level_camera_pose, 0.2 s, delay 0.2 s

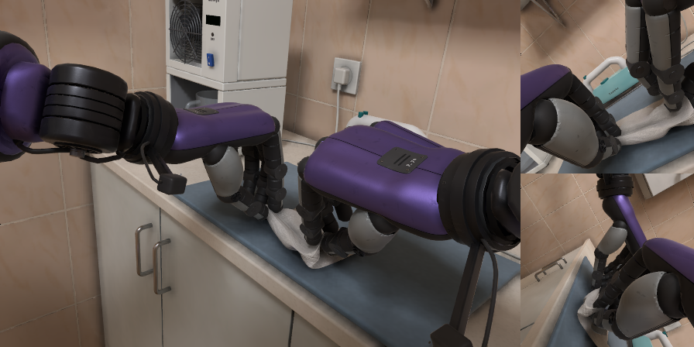R 113 297 536, -5 79 61, -69 -47 55, 0, tips 26 69 218, 37 92 221, 7 87 220, -22 88 213, -48 92 191. L 29 310 654, 35 87 35, -62 50 -61, 0, tips 26 -69 217, 37 -93 221, 7 -88 218, -22 -88 212, -48 -91 191. Camera 1204, 3 37 93, 100 -7 0
R528574384495579561431453555000t500500500i500500500m500500500r500500500l500500500 L507578413535587535438550439000t500500500i500500500m500500500r500500500l500500500

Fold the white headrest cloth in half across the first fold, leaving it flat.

R529574384t502527490i498481493m501493497l500501500 Lt503476491i498517494m501504498
